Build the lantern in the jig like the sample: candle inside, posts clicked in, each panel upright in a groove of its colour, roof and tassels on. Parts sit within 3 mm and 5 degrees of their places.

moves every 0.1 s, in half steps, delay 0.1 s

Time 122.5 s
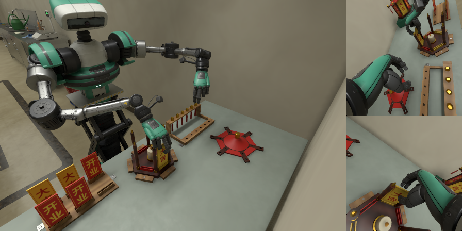C533 R488639393512599494567487427028t515525624i524568625m507569625r490540566l479539559e382596395 L530615459500600500513500599033t515478624i524429625m506429626r490460566l479461559e497579555

R498500501
hold
R498500501
hold
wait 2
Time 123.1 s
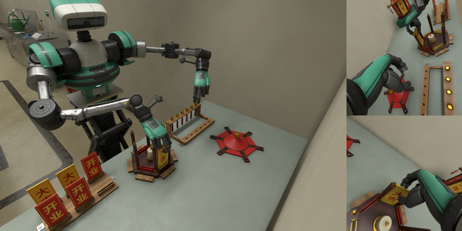C533 R488639394512599494567487427028t515525624i524568625m507569625r490540566l479539560e382597395 L530615459500600500513500599033t515478624i524429625m506429626r490460566l479461559e497579555

R488500509
R479500518
R482500516
R492498508
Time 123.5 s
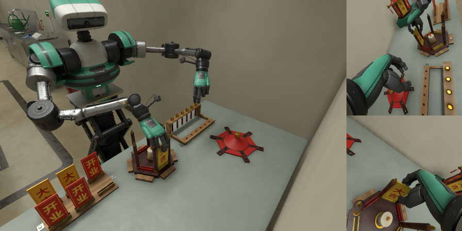C533 R485639396512599494567487427028t515525624i524568625m507569625r490540566l479539560e381597395 L530615459500600500513500599033t515478624i524429625m506429626r490460566l479461559e497579555

hold
hold
hold
R500500498
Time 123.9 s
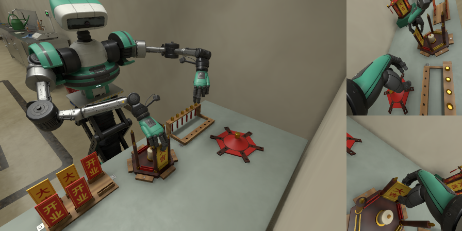C533 R484639396512599494567487427028t515525624i524568625m507569625r490540566l479539560e380597394 L530615459500600500513500599033t515478624i524429625m506429626r490460566l479461559e497579555

hold
hold
hold
R500500498
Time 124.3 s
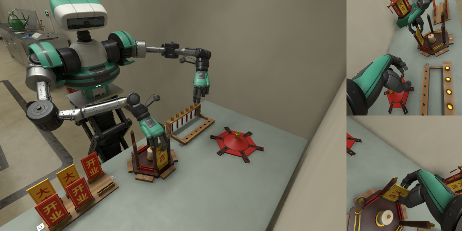C533 R485639396512599494567487427028t515525624i524568625m507569625r490540566l479539560e380597395 L530615459500600500513500599033t515478624i524429625m506429626r490460566l479461559e497579555

R505496495
R508492492
R508488494
R502482499
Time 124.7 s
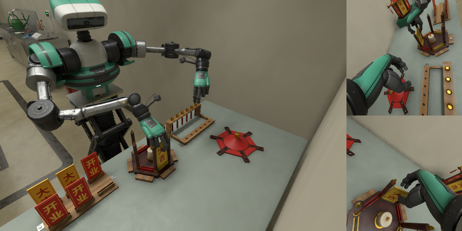C533 R486638395512599494567487427028t515525624i524568625m507569625r490540566l479539560e381597395 L530615459500600500513500599033t515478624i524429625m506429626r490460566l479461559e497579555

R500468502
R498456501
R494452499
R484456496e491478488
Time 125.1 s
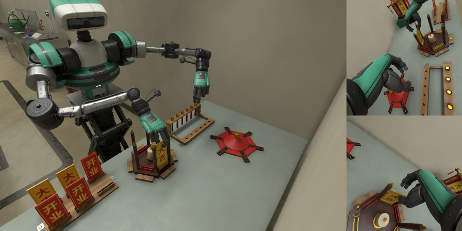C533 R486631395512599494567487427028t515525624i524568625m507569625r490540566l479539560e381595394 L530615459500600500513500599033t515478624i524429625m506429626r490460566l479461559e497579555

R463462491500498502500
R438470485
R412480481500498502500
R396486478501498502500
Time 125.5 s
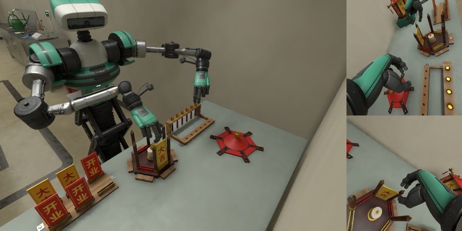C533 R476624393512599493568487428028t515525624i524568625m507569625r490540566l479539560e375592390 L530616459500600500513500599033t515478624i524429625m506429626r490460566l479461559e497579555

R388494478501496504500
R389498476e387484484
R389506476501498504500e383476491
R389508476501496504500e379470500
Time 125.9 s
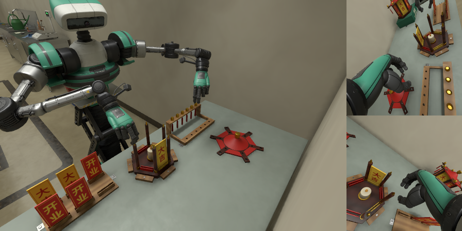C533 R454622389511599493570488429028t515525624i524568625m507569625r490540566l479539560e354590386 L530615459500600500513500599033t515478624i524429625m506429626r490460566l479461559e497579555

R388512478501496504500
R388516478
R390522476501498504500
R394528477
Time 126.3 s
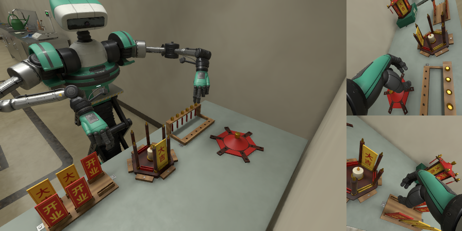C533 R430625385508599494571490431028t515525624i524568625m507569625r490540566l479539560e328583388 L530615459500600500513500599033t515478624i524429625m506429626r490460566l479461559e497579555

R412534481500498502500
R435540487500498502500
R465548492
R486550497
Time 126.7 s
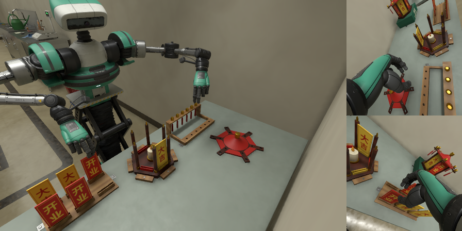C533 R413632382507600493573491432028t515525624i524568625m507569625r490540566l479539560e309574396 L530615459500600500513500599033t515478624i524429625m506429626r490460566l479461559e497579555

R498542500
R502528500
R500514500
hold
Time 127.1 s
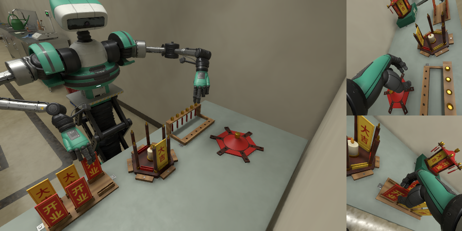C533 R413640381506600494573491432028t515525624i524568625m507569625r490540566l479539560e309575397 L530615459500600500513500599033t515478624i524429625m506429626r490460566l479461559e497579555

hold
hold
Rt500502500i500498500m500497500
Rt500505500i500496500m500495500
Ri500496500m500495500
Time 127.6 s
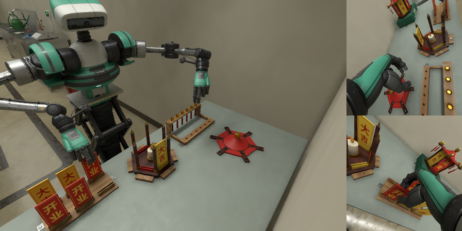C533 R413640381506600494573491432026t515526624i524567625m507567625r490540566l479539560e309575397 L530615459500600500513500599033t515478624i524429625m506429626r490460566l479461559e497579555

Rt500504500i500496500m500494500
Rt500504500i500496500m500494500
Ri500496500m500494500
Rt500504500i500496500m500494500
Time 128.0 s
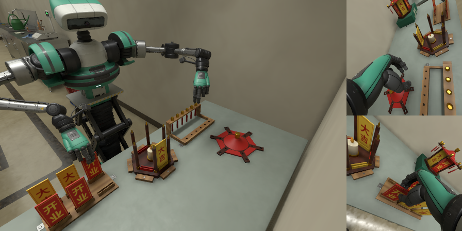C533 R413640381506600494573491432014t515531624i524562625m507560626r490540566l479539560e309575396 L530615459500600500513500599033t515478624i524429625m506429626r490460566l479461559e497579555

Rt500504500i500495500m500494500
Rt500504500i500495500m500494500
Rt500504500i500495500m500495499
Rt500504500i500495500
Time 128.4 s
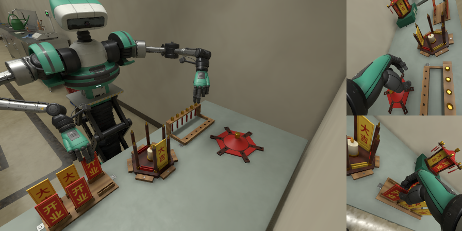C533 R413640381506600494573491432004t515535624i524556625m507553626r490540566l479539560e309575396 L530615459500600500513500599033t515478624i524429625m506429626r490460566l479461559e497579555

Rt500499500i500495500m500499499
R500500500t502517494i498493497m499491496r500500499l500500499
Rt504534483i496486492m498483490r500500497l500500497
R500498500t507546471i495480488m497477485l501500497
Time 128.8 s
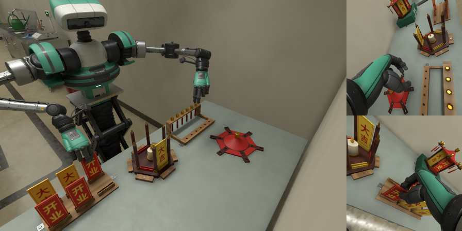C533 R413640381506600494573491432000t515537624i523552625m507551625r490540566l479539559e309575396 L530615459500600500513500599033t515478624i524429625m506429626r490460566l479461559e497579555

R500482500t507543472r500500497
R500464500t507543473m498476484r500500497l501501497
R501450502500498500500t507542473i496479489
R509442506502494500500r500500497
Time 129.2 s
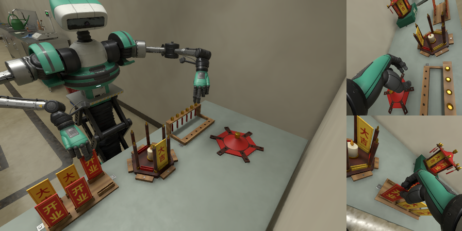C533 R413636381506600494573491432000t515539623i522552624m506551625r490540562l479539555e309574397 L530615459500600500513500599033t515478624i524429625m506429626r490460566l479461559e497579555

R528430511501488502500r500500497l500500498
R549420518501482502500
R568416526503476503500r500501497l500500498
R577418530503474505500e577524459
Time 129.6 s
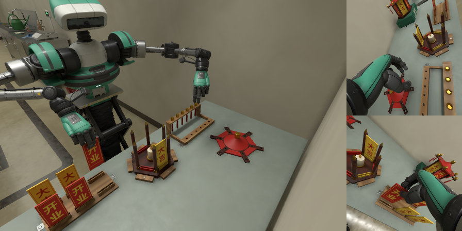C533 R420621384506600495579492440000t516540623i523552625m506551625r490540559l479540553e312574395 L530615459500600500513500599033t515478624i524429625m506429626r490460566l479461559e497579555

R583424532503472505500e594518458
R586428535503470505500i495478488r499501499l500501499
R588434537503468503500
R590436537503468503500
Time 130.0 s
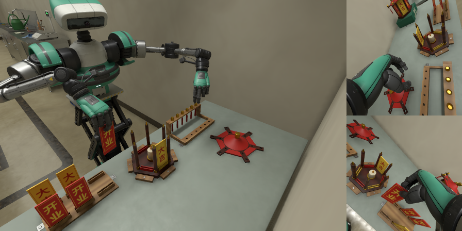C533 R437606390503600499590497457000t516540623i523552625m506551625r490541557l479540552e330578386 L530615459500600500513500599033t515478624i524429625m506429626r490460566l479461559e497579555

R594440536503466503500t505541474r500502499l500501499
R596444537503466505500
R598450539501466504500
R599456542501466502500
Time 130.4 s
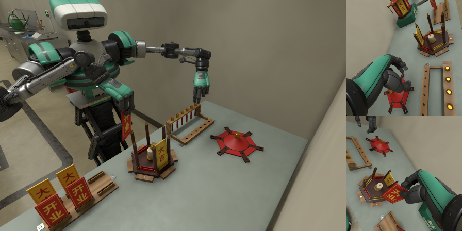C533 R457594398499600501598501480000t516540623i523552625m506551625r490543556l478542551e355578383 L530615459500600500513500599033t515478624i524429625m506429626r490460566l479461559e497579555

R601462542503468503500e609474526
R602468540503468503500e609470536
R603480541501470502500e608474546
R603496541502472500500e605478553
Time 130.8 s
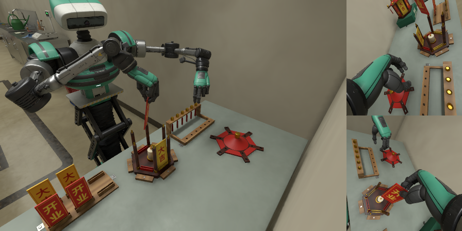C533 R478586406496600503600504504000t516540623i523552625m506551625r490543556l478542551e379573389 L530615459500600500513500599033t515478624i524429625m506429626r490460566l479461559e497578555

R594516538502476500500
R579532531502480500500
R557552521502482500500
R538570513502484500500t504541474
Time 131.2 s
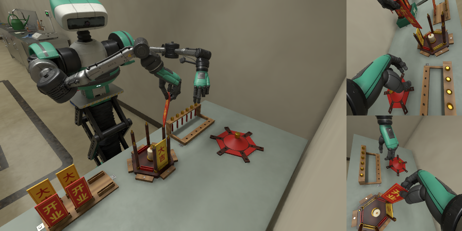C533 R497590413493600504598506521000t516540623i523552625m506551625r490543556l478542551e398570400 L530615459500600500513500599033t515478624i524429625m506429626r490460566l479461559e497579555

R521590505500490500500
R510604500500494498500
R502612499500496498500
R499608498e487548495
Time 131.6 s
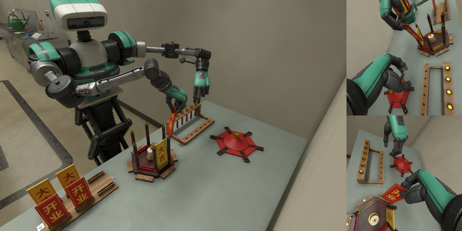C533 R501609414492600504596506529000t516540623i523552625m506551625r490543556l478542551e402577404 L530615459500600500513500599033t515478624i524429625m506429626r490460566l479461559e497579555

R498590500
R500566500
R500540500
R500520500
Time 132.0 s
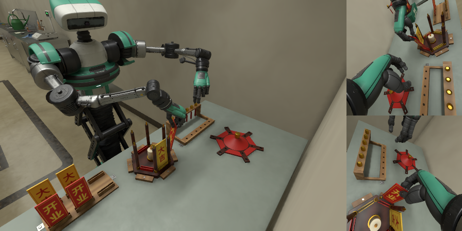C533 R501627414492600504595506529000t516540623i523552625m506551625r490543556l478542551e400586404 L530615459500600500513500599033t515478624i524429625m506429626r490460566l479461559e497579555

R500512500
R500510500t503541474
hold
hold
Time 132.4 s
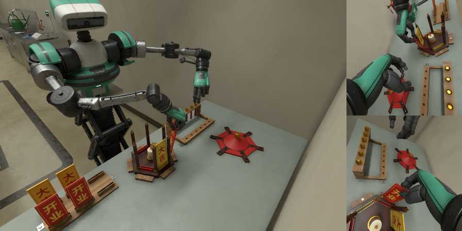C533 R501630414492600503595506529000t516540623i523552625m506551625r490543556l478542551e400588404 L530615459500600500513500599033t515478624i524429625m506429626r490460566l479461559e497579555

hold
R485504492504496499500
R475508484509490496500
R475514484509492496500
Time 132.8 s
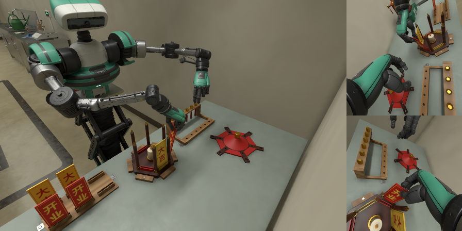C533 R499631413493600505595505531000t515540623i523552625m506551625r490543556l478542551e399588404 L530615459500600500513500599033t515478624i524429625m506429626r490460566l479461559e497579555

R486514491505494497500
hold
R498502500
hold
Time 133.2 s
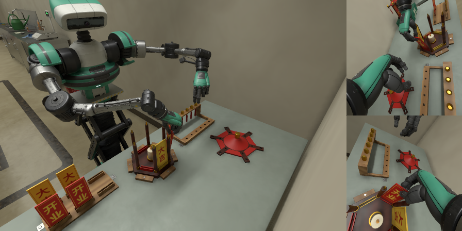C533 R497633411495600508594502535000t515540623i523552625m506551625r490543556l478542551e396591402 L530615459500600500513500599033t515478624i524429625m506429626r490460566l479461559e497579555

Rt502541475i495479488
hold
R498502501502500500500
R498504501
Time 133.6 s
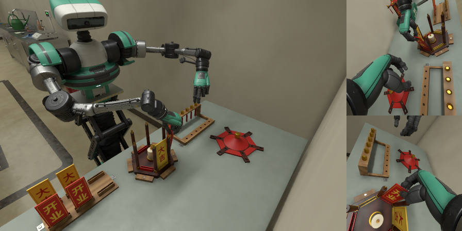C533 R497633411494600508594503535000t515540623i523552625m506551625r490543556l478542551e396592402 L530615459500600500513500599033t515478624i524429625m506429626r490460566l479461559e497579555

R500506502
R500504500
R500504500
R500504498
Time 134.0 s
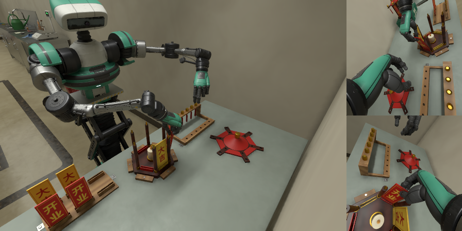C533 R497634412494599509594502535000t515540623i523552625m506551625r490543556l478542551e395592402 L530615459500600500513500599033t515478624i524429625m506429626r490460566l479461559e497579555

R500504498
R499502496
R497502497500500498500
R492502498499500494500
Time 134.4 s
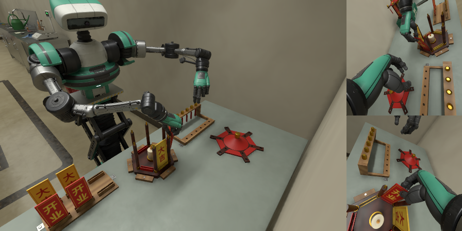C533 R497635411494599509594502535000t515540623i523552625m506551625r490543556l478542551e396592402 L530615459500600500513500599033t515478624i524429625m506429626r490460566l479461559e497579555

R485504501498500489500
R481504502499500485500
R481504504499500485500
R483504502497500487500
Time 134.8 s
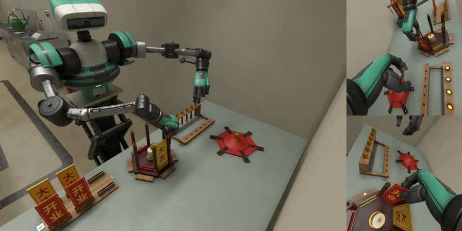C533 R494636411502600508594495535000t515540623i523552625m506551625r490543556l478542551e390596399 L530615459500600500513500599033t515478624i524429625m506429626r490460566l479461559e497579555

R489502502t502540475m497476483
hold
hold
hold
R496502501501498496500t501538477i496481490m497478485
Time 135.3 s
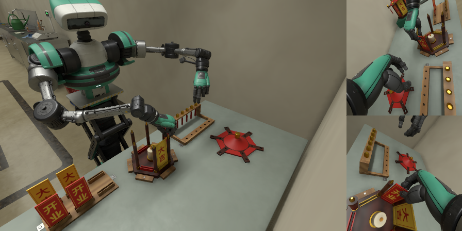C533 R492636412507600506593491535000t515539623i523552625m507551625r490543556l478542551e385598397 L530615459500600500513500599033t515478624i524429625m506429626r490460566l479461559e497579555

R491506502499498494500t498532484i497485493m497481488r500501499
R494508501t496524489i498489495m498485491l500501499
R498506500500500498500t495517493i498493497m499488493r500501498
R500506500t495510496i496498499m499493496
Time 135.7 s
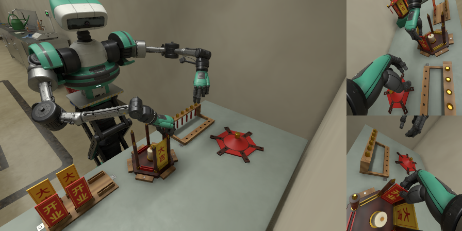C533 R491637412509599506593489536000t515538624i527552625m507551625r490544555l478542550e383599397 L530615459500600500513500599033t515478624i524429625m506429626r490460566l479461559e497579555

R500506500t497507498i499499499m499494497r499500500
Rt498505499m500495498l500499501
Rt499504499i500499500m500496498r500499502l501499502
Rt500503499m500497499r500499503l501499503
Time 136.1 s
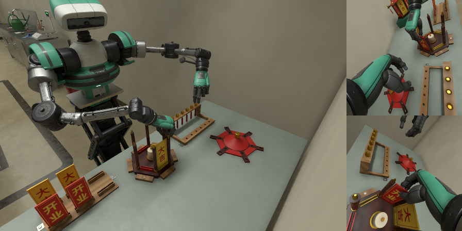C533 R491638412510599507593488536000t514537624i524553625m506551625r490544555l478542550e383600397 L530615459500600500513500599033t515478624i524429625m506429626r490460566l479461559e497579555

Ri499500500r500498504l501499503
Rt500503499m500498499r500499502
R498504500t500501500m500499500
Rt500500501i501500500m500500499r500501498l500501499
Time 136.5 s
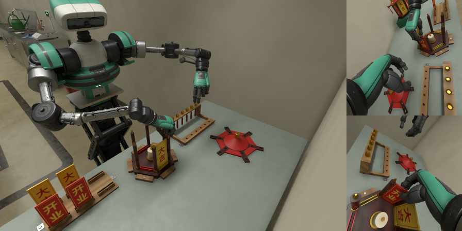C533 R491638412510599507593488536001t514537624i523554625m506551626r490542559l478541553e383600397 L530615459500600500513500599033t515478624i524429625m506429626r490460566l479461559e497579555

Rt500499500i501501500m500501500
Rt500499499i501502500m500502499
Rt500498499i500503500m500502500l500500499
Rt500496500i500504500m500503500
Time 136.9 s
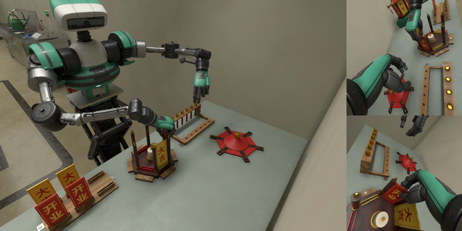C533 R491639412510599507593489536003t514535625i524555625m507553625r490543557l478542552e383600397 L530615459500600500513500599033t515478624i524429625m506429626r490460566l479461559e497579555

Rt500492500i500509500m500512500r500500502l500500501
Rt501490500i500511500m500514500r500497504l501498505
Rt501494500r500497504l501499503
Rr500499503l501497504
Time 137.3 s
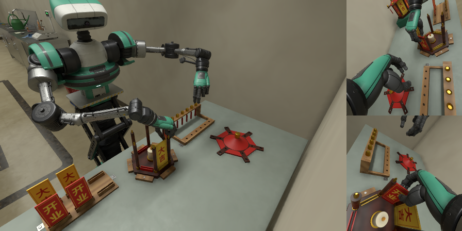C533 R491639412510599507593489536020t514528624i524563625m507563625r490542559l478541553e383600397 L530615459500600500513500599033t515478624i524429625m506429626r490460566l479461559e497579555

Rr500500502l501499503
Rr500500502l501499503
Rr500500502
Rr500500502l500500502
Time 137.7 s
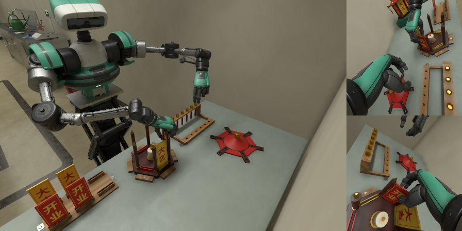C533 R491639412510599507593489536027t515525624i524568625m507568625r490540563l479539558e383600397 L530615459500600500513500599033t515478624i524429625m506429626r490460566l479461559e497579555

Rr500500502
Rr500500502
hold
R498498500r500500501
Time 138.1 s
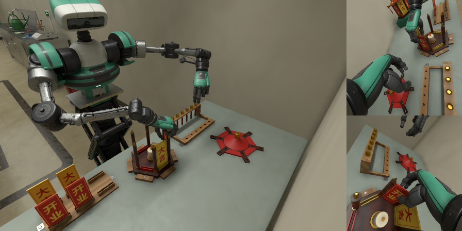C533 R491639412510599507593489536027t515525624i524568625m507568625r490540565l479539559e383600397 L530615459500600500513500599033t515478624i524429625m506429626r490460566l479461559e497579555

R496496499
R496490499
R496486499
R498474500
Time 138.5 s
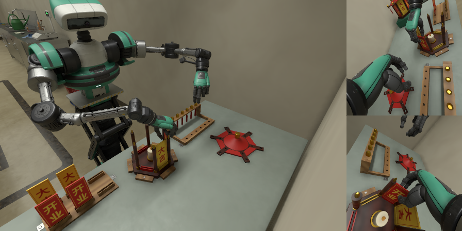C533 R491638412510599507593489536027t515525624i524568625m507568625r490540566l479539560e382600397 L530615459500600500513500599033t515478624i524429625m506429626r490460566l479461559e497579555

R500460500e502476490
R497452497500502500500e501474488
R491454494500504500500
R475462482500508500500
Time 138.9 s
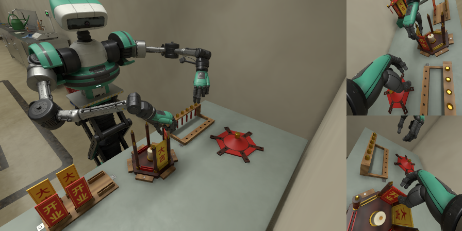C533 R491630412510599507593488535027t515525624i524568625m507568625r490540566l479539560e382596395 L530615459500600500513500599033t515478624i524429625m506429626r490460566l479461559e497579555

R457468465500514500500
R435478446500522502500
R419484434500530502500
R412488428500536502500
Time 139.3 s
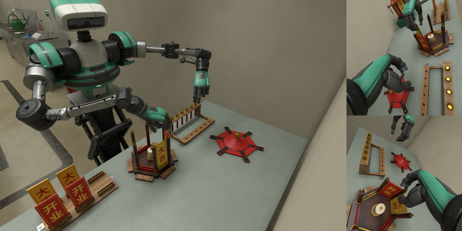C533 R482624405510599505596489526027t515525624i524568625m507568625r490540566l479539560e373594390 L530615459500600500513500599033t515478624i524429625m506429626r490460566l479461559e497579555

R410494428500538502500
R412498428500538502500e402482487
R414502430500540502500e407478493
R416502431500540502500
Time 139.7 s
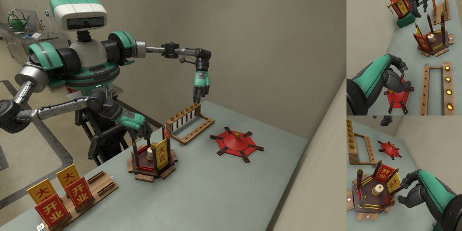C533 R463622390511599502599489500027t515525624i524568625m507568625r490540566l479539560e353592386 L530615459500600500513500599033t515478624i524429625m506429626r490460566l479461559e497579555

R416506431499540504500
R417504431500540502500
R417508431500540502500
R414512430500540502500
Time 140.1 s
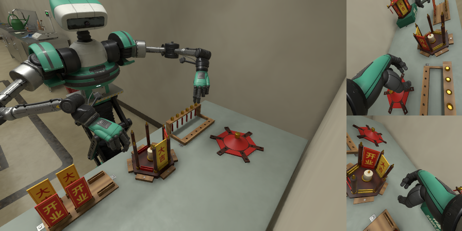C533 R446623376510599499595490471027t515525624i524568625m507568625r490540566l479539560e335587387 L530615459500600500513500599033t515478624i524429625m506429626r490460566l479461559e497579555

R412514428500540502500
R412518428500536502500
R412522428500534502500
R422530439500530502500
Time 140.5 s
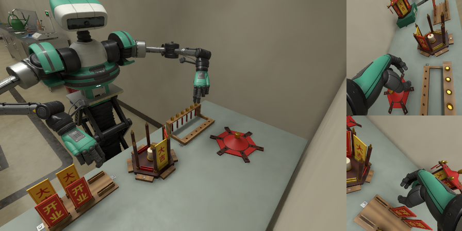C533 R427625361509600496584490446027t515525624i524568625m507568625r490540566l479539560e320581391 L530615459500600500513500599033t515478624i524429625m506429626r490460566l479461559e497579555

R436536450500522502500
R458542468500514502500
R481546483500508502500
R497542495
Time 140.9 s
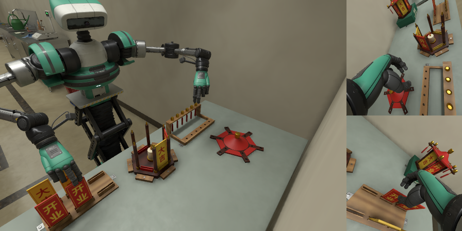C533 R414633351507600494573491433027t515525624i524568625m507568625r490540566l479539560e312577395 L530615459500600500513500599033t515478624i524429625m506429626r490460566l479461559e497579555

R502534500
R500520502
R500508502
hold
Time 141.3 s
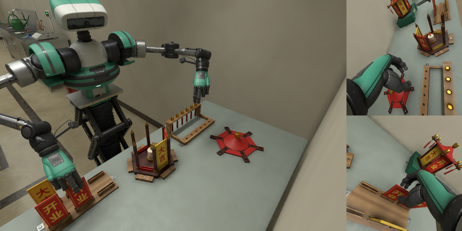C533 R413640350506600494573492432027t515525624i524568625m507568625r490540566l479539560e313579394 L530615459500600500513500599033t515478624i524429625m506429626r490460566l479461559e497579555

hold
Ri500501500m500499500
Rt500505500i500496500m500495500
hold
Rt500505500m500495500
Rt500504500i500496500m500495500
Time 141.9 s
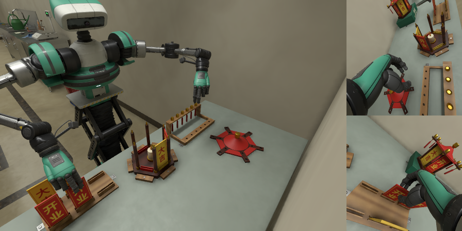C533 R413640350506600494573492432021t515529624i524565625m507564625r490540566l479539560e313579394 L530615459500600500513500599033t515478624i524429625m506429626r490460566l479461559e497579555

Rt500504500i500496500m500495500
Rt500504500i500496500m500495500
Rt500504500i499496500m500495500
Rt500504500i500496500m500495500
